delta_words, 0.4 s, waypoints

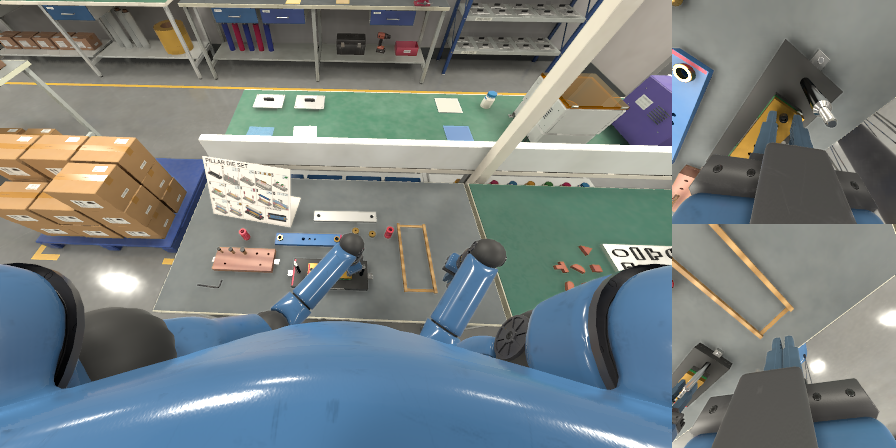R 382 750 220, 0 100 1, 82 1 -58, 5. L 49 844 283, 0 100 0, 42 0 -91, 22. Base. Head 0 60. Camera 928, 0 87 50, 100 0 0

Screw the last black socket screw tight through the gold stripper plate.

R right 0 open 3 L down 4 ccw 1 B500500501 E503500
